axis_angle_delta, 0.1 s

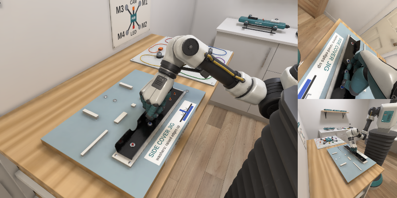R 428 -178 41, 7 -3 -100, 41 91 0, 2, tips 18 34 106, 18 58 108, 7 45 63, -10 42 56, -22 42 51. Base. Camera 364 276 459, 15 -78 -61, -97 -22 4

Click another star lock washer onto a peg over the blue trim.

position: 0.1 0.0 -0.2; rotation: -0.77 0.63 -0.10 0.1; gripper: 0.0; thumb: 0.1 0.6 -0.3; index: 0.1 -0.6 -0.3; middle: 0.0 0.0 0.0; ring: 0.0 0.0 0.0; little: 0.0 0.0 0.1
base: 0.0 0.0 0.0
